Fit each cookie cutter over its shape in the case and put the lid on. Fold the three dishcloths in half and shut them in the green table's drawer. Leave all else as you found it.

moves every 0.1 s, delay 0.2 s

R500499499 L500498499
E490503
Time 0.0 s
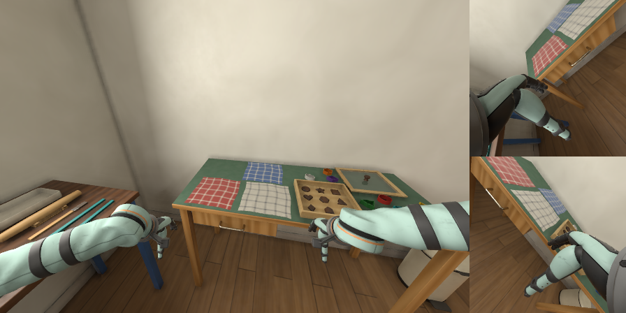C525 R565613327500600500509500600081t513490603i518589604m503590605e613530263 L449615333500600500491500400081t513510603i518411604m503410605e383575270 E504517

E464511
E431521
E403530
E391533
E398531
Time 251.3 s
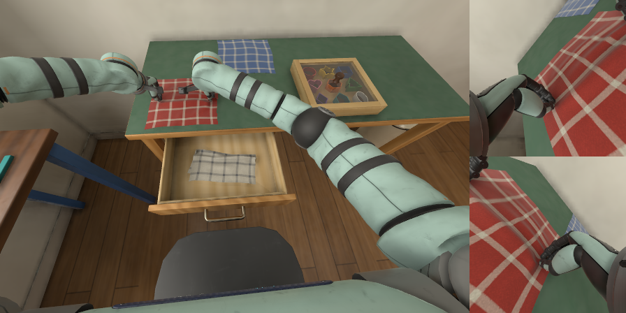C563 R483608363500600501494499600000t514536602i517548604m504546604e548568298 L436608362500600501507501400000t512457600i517454604m504450602e398534282 E495550

R502499500 Lm500499503
Rm500494498 Lm500501502
Lt502497499i501501500m500499500
Lt502485494i500509496m500503498
Rt502516493i498487495 Lt504476488i499515493m500506497
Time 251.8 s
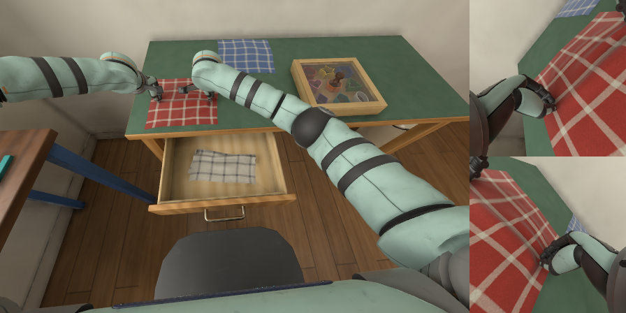C563 R484608363500600500494500600000t513536602i518547605m504545604e548568298 L436608362500600501507501400003t512466604i517451605m504451605e398533282 E495550

Rm500495498 Lt503480490
Rt503521490i498484493m500493497 L501498498t503486493i500511495
Rt503523488i499482491m500493496 L501495498499500501500t503498499i501506498m500501500
R502499499 L501494498t502514503i501494501m500493502
R502497499t504523488i500481491 Lt501519504i500490502m500492502
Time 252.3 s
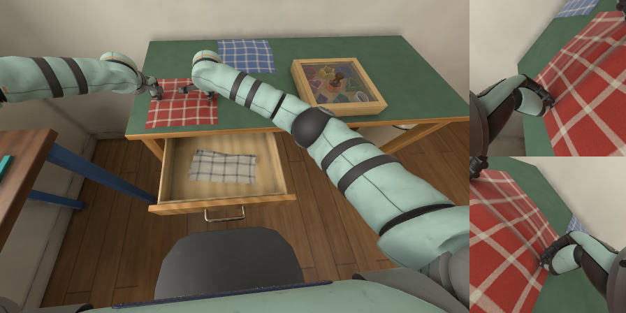C563 R484608363500600500494500600000t512536603i516547605m504545604e548568298 L436608361500600501507501400000t512457601i518454604m503454603e398533282 E495550

R502495499 L501497499t500515503i500493502
R502495499i499488494m501492496 L501496498t500513501i500491500m500492500
R501494499 L501497498t500514500i500489500m500488500
R501494498 Lt500515500i500486500m500486500
R501495498 L501500499i500490500
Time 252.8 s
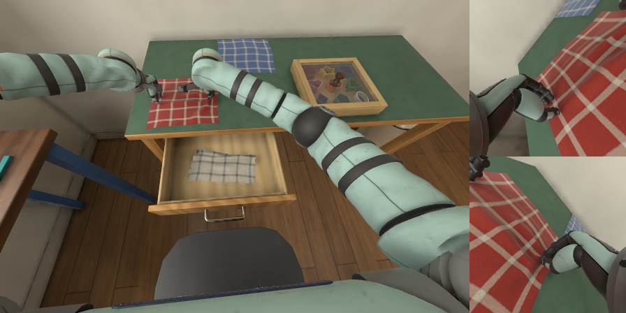C563 R484606363500600500494500600000t511541601i517539602m504545604e548568298 L436606361499600500507500400027t513480605i518441605m503441605e398532281 E495550

R501495499
Lm500498500
hold
L501499498
hold
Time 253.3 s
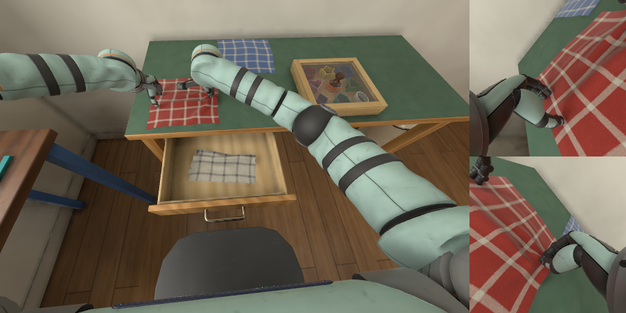C563 R484605363500600500494500600000t511541601i517539602m504546604e548567298 L436606361499600500507500400048t513491605i518431605m503431605e398532281 E495550

hold
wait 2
L504498499
L506498499
L506497499500501500500
L506497499
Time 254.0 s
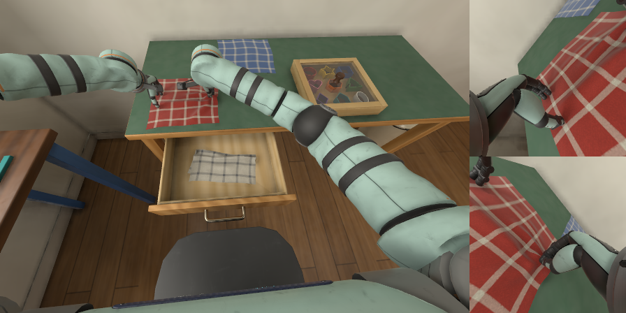C563 R484605363500600500494500600000t511541601i517539602m504546604e548567298 L437606361500600500506500400048t513491605i518431605m503431605e398532282 E495550

L506498498
L505499498
L504500499
L503501499
hold
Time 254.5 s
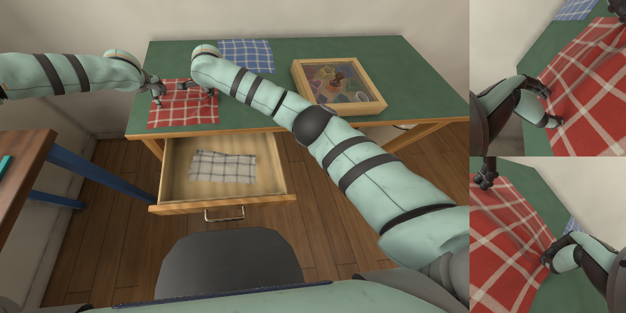C563 R484605363500600500494500600000t511541601i517539602m504546604e548567298 L439607361500600500506500400048t513491605i518431605m503431605e399533282 E495550

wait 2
L501499499
L501501499
L501502499
L501502499
L501503498
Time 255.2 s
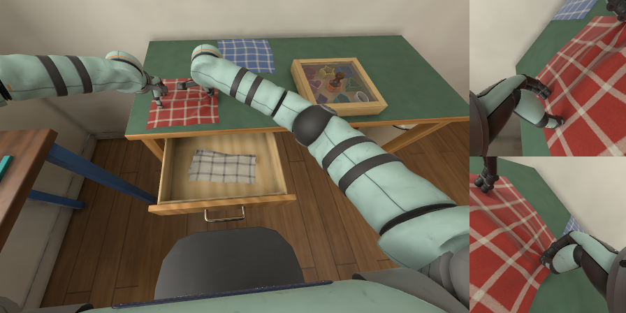C563 R484605363500600500494500600000t511541601i517539602m504546604e548567298 L440608361500600500506500400048t512491605i518431605m503431605e400533283 E495550

hold
L501503499
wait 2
Lm500500501
L501502499t501496500i500502500m500501500
Lt501488499i500508500m500504500
Lt502480497i500512499m500506499
Lt502478496i500514498m500507499
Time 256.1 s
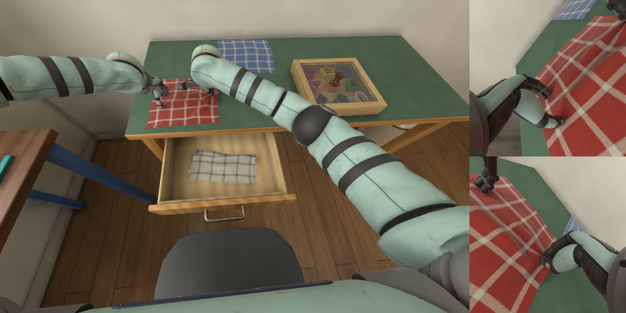C563 R484605363500600500494500600000t511541601i517539602m504546604e548567299 L440608361500600500506500400043t512488604i518432605m503432605e400534283 E495550

L501503498t502478495i499518497m500509499
Lt500492498i499514498
L501502496499500500500t499500501i500511499
Lt499505502i500507499
Lt499505502
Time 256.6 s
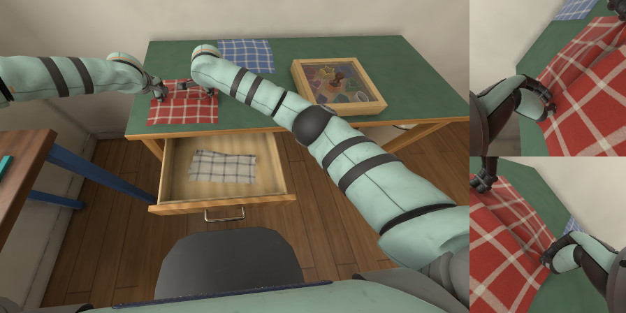C563 R484605363500600500494500600000t511541601i517539602m504546604e548567298 L440608361500600501506501400013t514467601i517440605m503442604e399534283 E495550

L501503497t499508502i500503500m500499501
Lt499511502i500500501m500497501
Lt500510502i500499500m500497501
Lt500507501
Lt500506501i501500500
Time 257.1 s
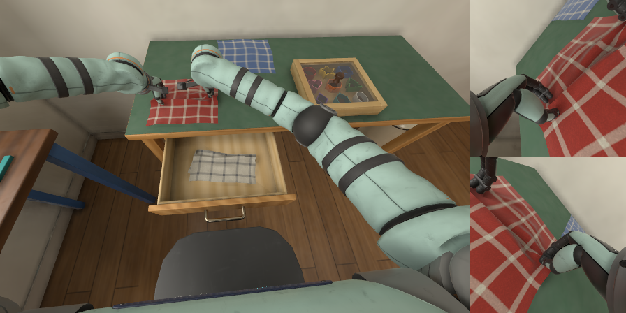C563 R484605363500600500494500600000t511541601i517539602m504546604e548567299 L440608361500600501506501400026t513478604i517439605m503440605e399534283 E495550

Lt500500501
Lt501493499i500505500m500502500
Lt501486496i500509498m500504499
L501503499t501483495i500512497m500506498
Lt502480492i499517495m500507498
Lt501487495m500506499
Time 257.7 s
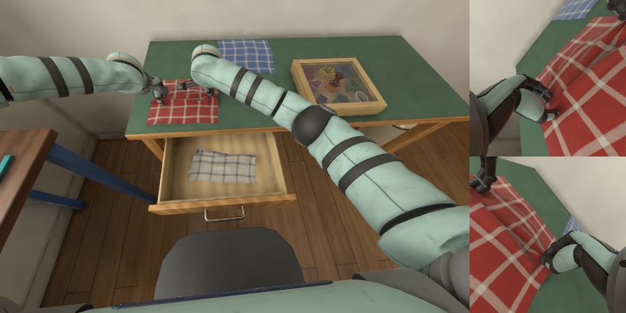C563 R484605363500600500494500600000t511541601i517539602m504546604e548567299 L440608361500600501506501400016t513469602i518440605m503442604e400534283 E495550

Lt501490496i500515496m500506499
Lt501495498i500509498
L501501497t501492497i500511497m501506499
L501502498
L501503498t501496499i500510497m500502500
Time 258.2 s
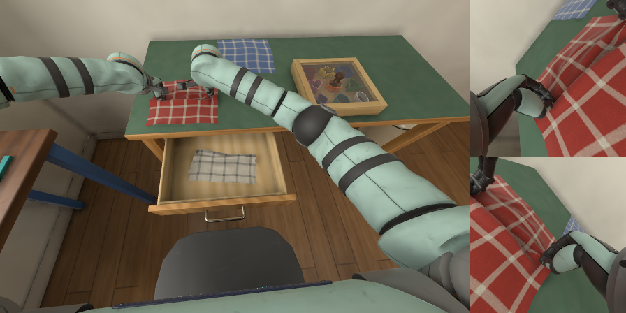C563 R484605363500600500494500600000t511541601i517539602m504546604e548567298 L440608361500600500506500400000t514456598i517450603m504452602e400534283 E495550

Lt500501501i500506498m500500501
Lt501499500i499507498m500501501
hold
Lt502491496i499512496m500503499
L501502498t502487494i500515495m500505498
Lt502487493i500515494
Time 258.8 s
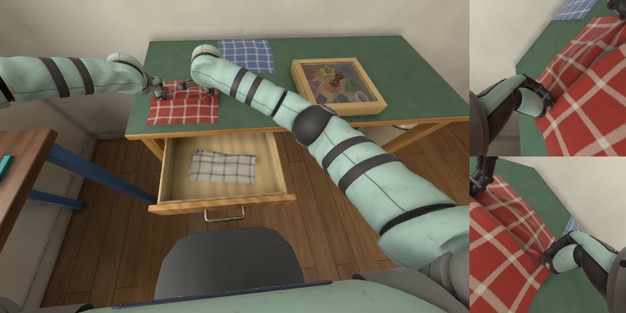C563 R484605363500600500494500600000t511541601i517539602m504546604e548567299 L440608361500600501506501400000t514456599i517451604m504453603e399534283 E495550

Li499516493m500505498
R501498499 Lt502488493
hold
Lt503487493i500516493
L500498499500500500500t500509505i502496501m500500502
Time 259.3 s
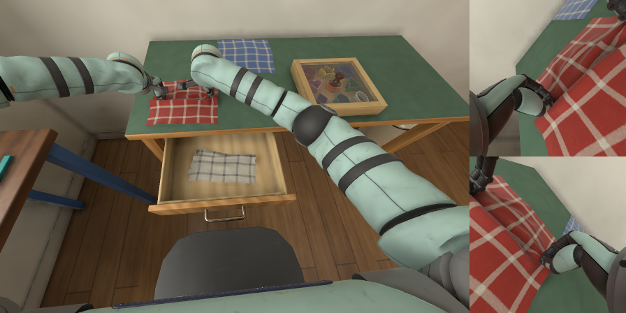C563 R484605363500600500494500600000t511541601i517539602m504546604e548567298 L440608361500600500506500400000t513455599i516451604m503456603e399534283 E495550

hold
Lt500507505m500502502
Lt499503503m500503501
Lt499498501i500498501m500504501
Lt500497500m500505500
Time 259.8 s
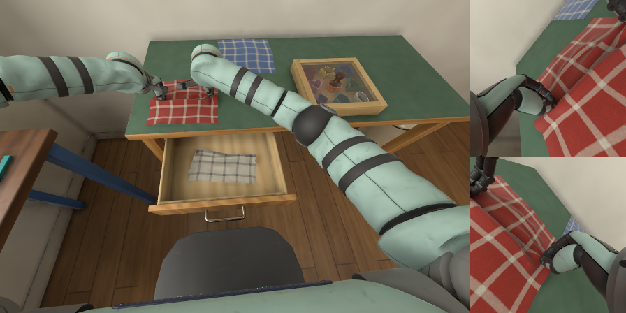C563 R484604363500600500494500600000t511541601i517539602m504546604e548567298 L440608361500600501506501400000t513462604i518448605m503457605e400534283 E495550

Lt501492497i499505499m500503498
L501501498t502480491i499514495m501509495
Lt503472485i499520492m501512493
Lt503474486i499519492
L501499498t503476486
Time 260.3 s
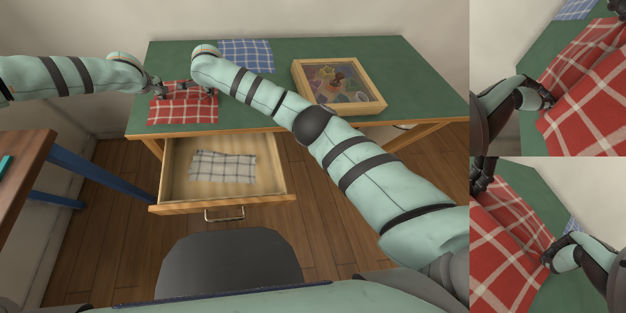C563 R484605363500600500494500600000t511541601i517539602m504546604e548567298 L440608361500600501506501400000t514454602i518450605m504464603e400534283 E495550

R501498499 L502497498m500504498
R501497499500500501500 L501495499t504480488
L501493499t504482489i497513494
R501497499 L501493498
R501496499 L501493498i497510495
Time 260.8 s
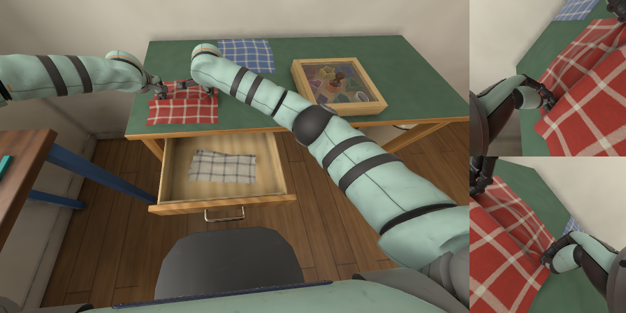C563 R484604363500600500494500600000t511541601i517539602m504546604e548567298 L440606361500600500506500400000t513447599i520457603m504466602e399533282 E495550

R501496499 L500493498
R501495499 L500493499t503488492
R501493498 L501492499
R502492498 L501490499
R501491499 L501490499i498508496
